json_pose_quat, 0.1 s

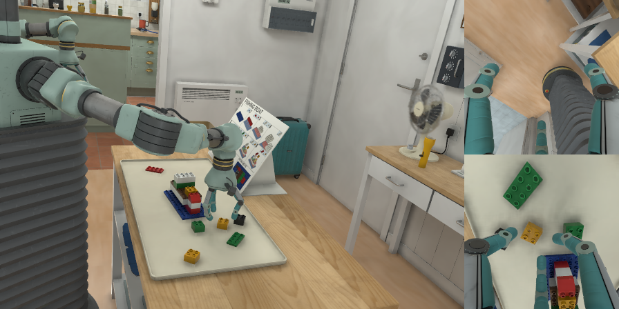R 366 -553 51, 0 0 -100, -53 85 0, 58, tips 0 -52 147, 25 15 149, -26 15 149. L 416 407 230, 0 0 -100, 71 -71 0, 142, tips 0 82 147, 71 -41 147, -71 -41 147. Base. Camera -472 -1247 648, 73 58 -35, 65 -75 12
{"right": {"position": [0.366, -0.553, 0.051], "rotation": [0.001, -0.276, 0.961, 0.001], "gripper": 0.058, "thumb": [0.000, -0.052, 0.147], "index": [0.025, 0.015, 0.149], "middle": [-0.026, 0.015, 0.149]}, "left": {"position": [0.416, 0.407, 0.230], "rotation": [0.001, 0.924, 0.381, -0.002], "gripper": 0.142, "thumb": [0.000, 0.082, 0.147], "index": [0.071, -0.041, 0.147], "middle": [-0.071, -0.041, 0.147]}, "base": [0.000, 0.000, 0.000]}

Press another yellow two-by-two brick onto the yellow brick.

{"right": {"gripper": 0.045, "index": [0.015, 0.009, 0.147], "middle": [-0.016, 0.009, 0.148]}}
